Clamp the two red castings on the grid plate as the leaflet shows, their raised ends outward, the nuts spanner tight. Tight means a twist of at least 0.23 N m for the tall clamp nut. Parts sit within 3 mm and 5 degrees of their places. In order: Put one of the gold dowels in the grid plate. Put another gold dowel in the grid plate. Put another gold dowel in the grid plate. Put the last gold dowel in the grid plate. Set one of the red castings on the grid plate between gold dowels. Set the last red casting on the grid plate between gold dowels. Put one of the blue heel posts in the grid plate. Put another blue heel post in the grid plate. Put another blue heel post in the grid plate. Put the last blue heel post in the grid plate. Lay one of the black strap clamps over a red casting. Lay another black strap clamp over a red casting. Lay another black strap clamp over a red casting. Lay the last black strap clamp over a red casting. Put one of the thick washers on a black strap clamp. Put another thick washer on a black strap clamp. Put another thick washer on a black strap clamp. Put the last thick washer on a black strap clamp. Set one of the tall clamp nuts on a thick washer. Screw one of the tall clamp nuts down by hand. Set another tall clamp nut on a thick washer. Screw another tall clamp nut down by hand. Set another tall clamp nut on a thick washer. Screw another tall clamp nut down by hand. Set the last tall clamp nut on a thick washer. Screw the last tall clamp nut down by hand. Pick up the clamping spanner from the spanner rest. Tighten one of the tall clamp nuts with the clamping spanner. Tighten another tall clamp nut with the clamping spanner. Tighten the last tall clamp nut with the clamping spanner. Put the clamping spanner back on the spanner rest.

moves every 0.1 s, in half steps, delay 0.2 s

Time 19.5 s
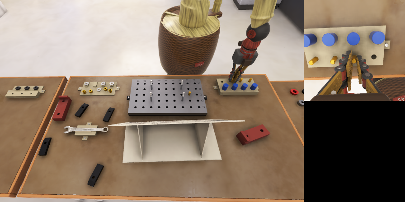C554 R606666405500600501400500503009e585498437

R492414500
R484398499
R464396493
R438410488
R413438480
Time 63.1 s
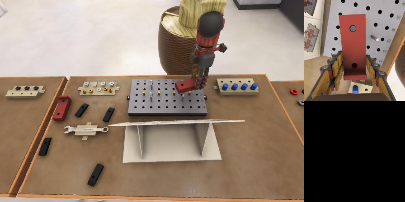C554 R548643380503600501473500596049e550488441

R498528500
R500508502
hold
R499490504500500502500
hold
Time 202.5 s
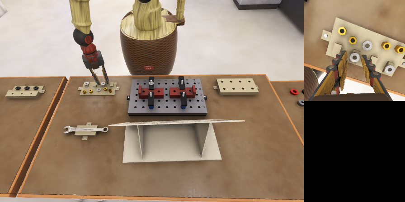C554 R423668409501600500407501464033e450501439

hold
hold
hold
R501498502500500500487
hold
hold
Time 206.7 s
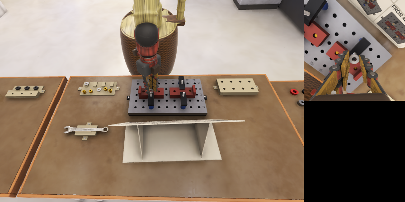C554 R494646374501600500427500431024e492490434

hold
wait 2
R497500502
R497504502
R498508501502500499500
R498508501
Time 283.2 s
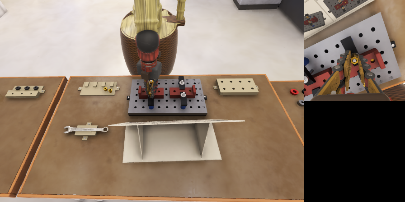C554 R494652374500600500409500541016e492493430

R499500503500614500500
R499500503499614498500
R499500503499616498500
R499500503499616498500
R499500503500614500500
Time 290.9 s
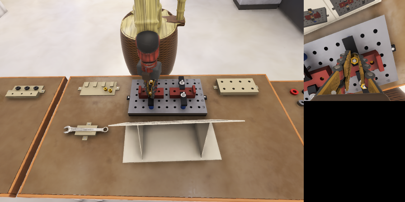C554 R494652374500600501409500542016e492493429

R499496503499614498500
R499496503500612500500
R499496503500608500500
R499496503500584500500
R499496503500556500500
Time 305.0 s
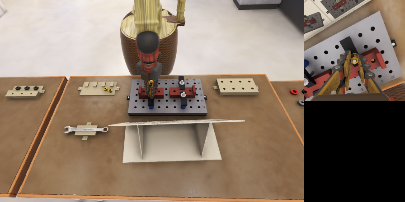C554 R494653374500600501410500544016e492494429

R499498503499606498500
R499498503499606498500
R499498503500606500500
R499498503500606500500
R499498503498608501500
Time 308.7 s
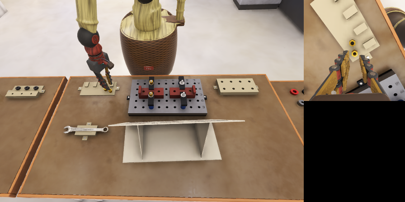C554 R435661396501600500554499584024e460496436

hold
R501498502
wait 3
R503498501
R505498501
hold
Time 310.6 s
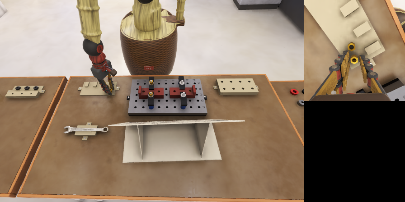C554 R435671396500600501553499585024e456504430

hold
hold
R503496501
hold
hold
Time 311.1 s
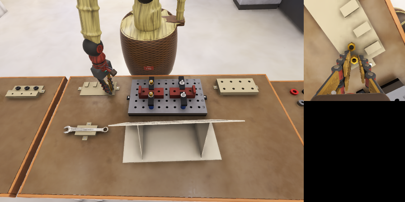C554 R435671396500600501553499585018e456504430

hold
R501496502500500500493
R501496502500500500504
hold
hold
hold
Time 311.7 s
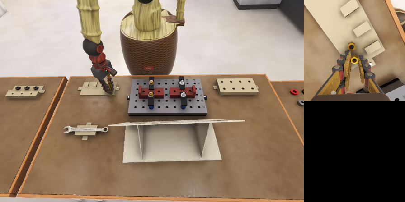C554 R436671396500600501553499585016e456504430

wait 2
R502472503498494501500
R504446502498482501500
R508422502500450500500
R515414503502418499500
R528412500502400499500
R541418499502396499500
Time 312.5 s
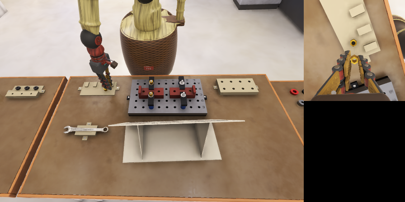C554 R436660396500600500531500595016e460498435

R559432498502394499500
R575448498502394499500
R587470498502394499500
R591484498502396499500
R593494496501396497500
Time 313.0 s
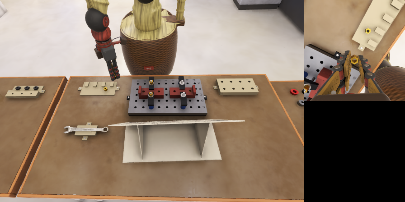C554 R450643396499600500443499582016e473486448

R594496498501394497500
R594498498501394497500
R594498498501394497500
R594498498501396497500
R593496496501396497500
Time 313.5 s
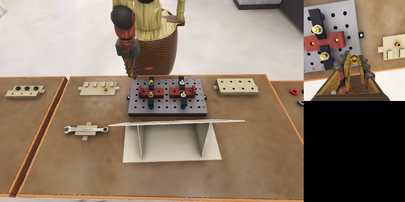C554 R474641395499600501400498504016e484484451

R591496497501394497500
R591496498500394496500
R592498499501394497500
R591498497501396497500
R593498496502396496500
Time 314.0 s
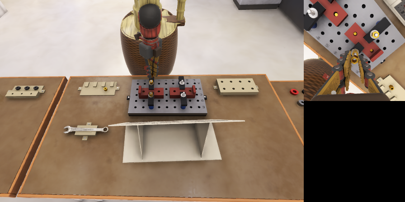C554 R498641394499600500437499422016e492483451

R593496496502394496500
R591498497501394497500
R591500497501396497500
R584506497501404497500
R572514497501416497500
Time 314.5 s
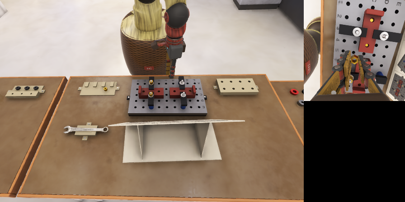C554 R521641393499600500524500403016e501484449

R548520499501446497500
R524524502501474497500
R508516502
R499504503499498498500
hold
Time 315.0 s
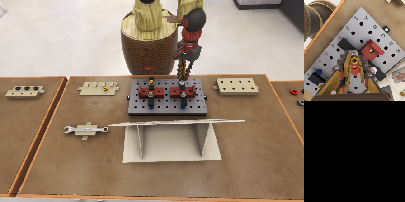C554 R535646392499600501569501427016e509487444

hold
hold
hold
R497498499
R496498500
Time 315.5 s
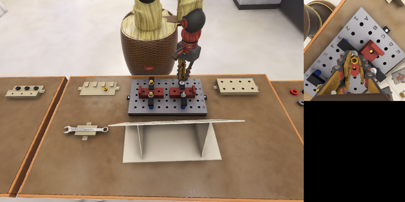C554 R535646393500600500569500428016e510488444

hold
hold
hold
R498498504
R497502506
R497506506
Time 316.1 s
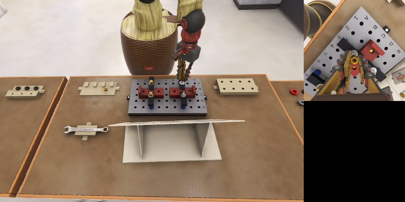C554 R535646392500600500569500427016e510488443

R497508506
R498508504
R498508501
R498508501
R498508501
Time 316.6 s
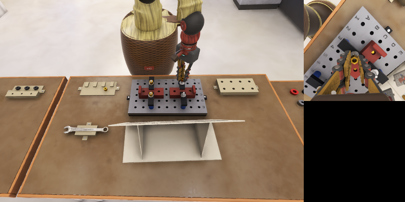C554 R534648393500600500569500428016e510489442

R498508504
R498508504
R499506503
hold
hold
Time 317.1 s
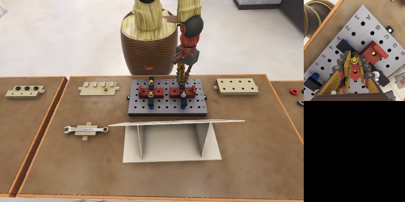C554 R534651393500600500569500427016e511490440

R499498503499544498500
R499498503499588498500
R499498503500610500500
R499498503500612500500
R499498503499612498500
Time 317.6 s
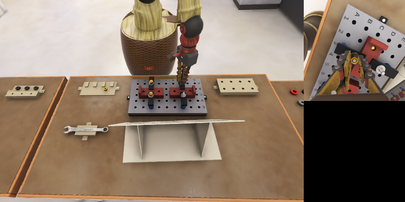C554 R534652393500600500536500407016e511491440

R499498503499612498500
R499498503499612498500
R499498503499612498500
R499498503499612498500
R499498503499612498500
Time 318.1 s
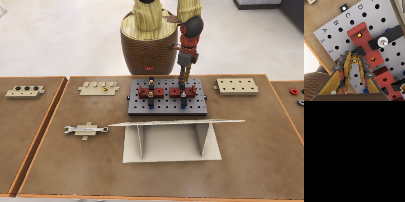C554 R534652393500600500442500419016e511491440

R499498503499612498500
R499498503499612498500
R499498503499612498500
R499498503499612498500
R499498503499612498500
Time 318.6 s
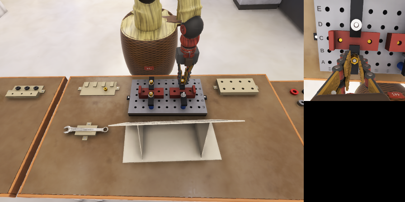C554 R534652393500600500400499504016e511491440

R499498503499614498500
R499498503499614498500
R499498503499612498500
R499498503499612498500
R499498503499612498500
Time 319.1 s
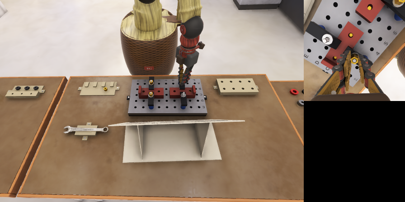C554 R534652393500600500441499581016e511491440

R499498503499612498500
R499498503499612498500
R499498503499612498500
R499498503499606498510
R499498503500568500509
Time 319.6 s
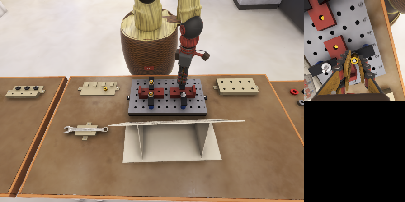C554 R534652393500600501544499590016e511491440

R499498503500528500500
hold
hold
hold
R498496501499492498500
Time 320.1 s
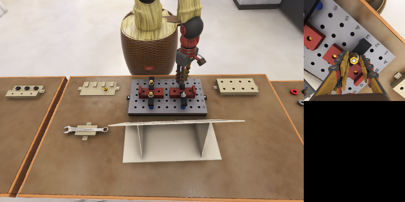C554 R534652393500600501576500565026e511491440

R498498501499454498500
R498498501500414500500
R498496501498392501500
R498496501498388501500
R498496504500386500500
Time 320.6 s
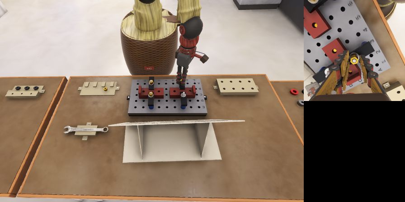C554 R534652393500600501544499590025e511491440

R498496504500386500500
R498496501500386500500
R499498503500386500500
R499498503500388500500
R498496501500388500500
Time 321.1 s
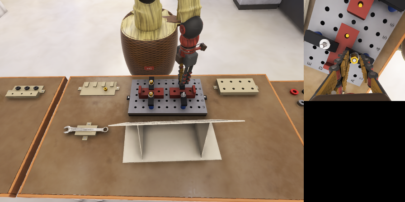C554 R534652393500600500448500585025e511491440

R497496502500386500500
R497496502500386500500
R498498504500386500500
R498496501500386500500
R498498501500388500500
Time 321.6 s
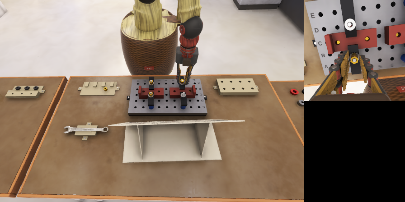C554 R534652393500600500400500502025e511491440

R498496501498388501500
R499498503498386501500
R499496503500386500500
R498496504500386500500
R498496501500388500500
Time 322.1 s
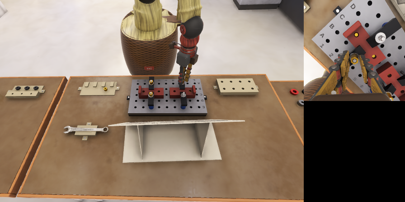C554 R535652393500600500445500416025e511491440

R498498501500388500500
R498498501500386500500
R497496502500386500500
R498496504500386500500
R499496503500388500500
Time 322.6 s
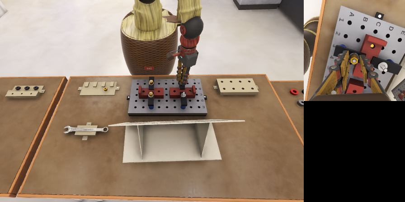C554 R535652393500600501532501405025e511491440

R499496503499394498500
R498496501499432498500
R497498502500472500500
hold
R499496503500500500488
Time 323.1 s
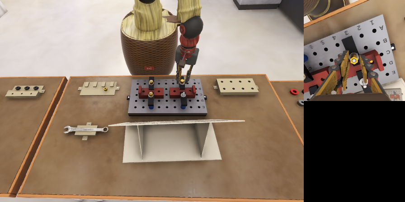C554 R535652393500600500594500465025e511491440

R499496503
hold
hold
hold
hold
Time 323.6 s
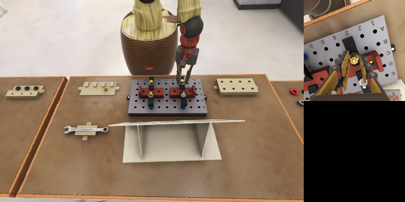C554 R535652393500600501595500467021e511491440

hold
R498496501500500500496
hold
hold
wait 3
R498494501
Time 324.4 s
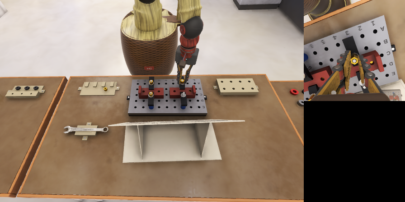C554 R534652393500600501595500467016e511491440

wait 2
R498494501498544501500
R498494501498590501500
R498494501500612500500
R498494501499612498500
R497494502500614500500
R497494502500614500500
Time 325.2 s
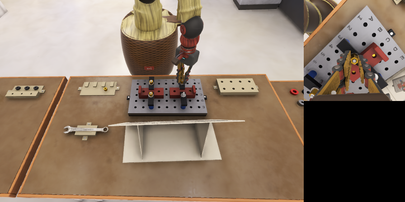C554 R535652393500600501567500426016e511491440

R497496502500614500500
R497496502500614500500
R497496502500614500500
R498496504500612500500
R498496504500612500500
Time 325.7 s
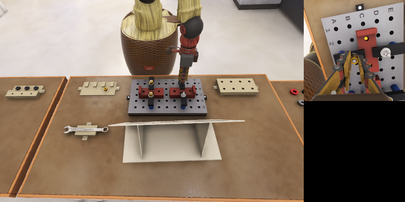C554 R535652393500600500473500404016e511491440

R498496504500614500500
R498496504500614500500
R498496504500614500500
R498496504500614500500
R498496504499614498500
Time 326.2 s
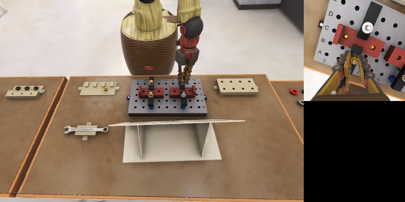C554 R534652393500600500404500471016e511491440

R499496505499614498500
R500496504500614500500
R500496504502612499500
R500496504501612497500
R499496503499614498500
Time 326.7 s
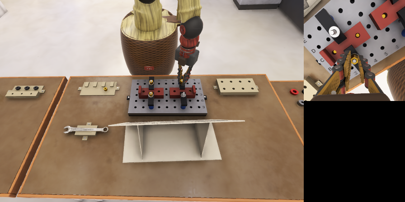C554 R534652393500600500425500566016e511491440

R499496503500614500500
R501496502499614498500
R501496502499614498500
R501496502499614498500
R501496502499606498510
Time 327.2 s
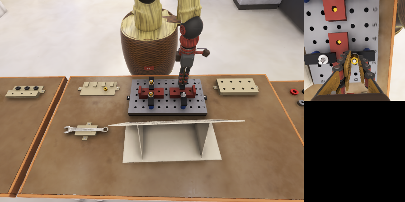C554 R534652393500600500515500599016e511491440

R501494502499568498509
hold
R500494500500504500500
R498498501500500500500
hold
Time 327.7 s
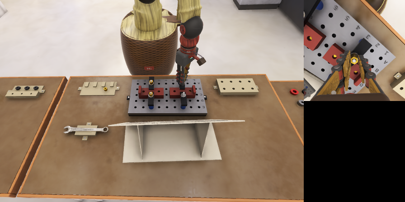C554 R535652393500600500576500566021e511491440

R497498502499492498500
R498496504500456500500
R498496504500414500500
R499496503500390500500
R498496501500386500500
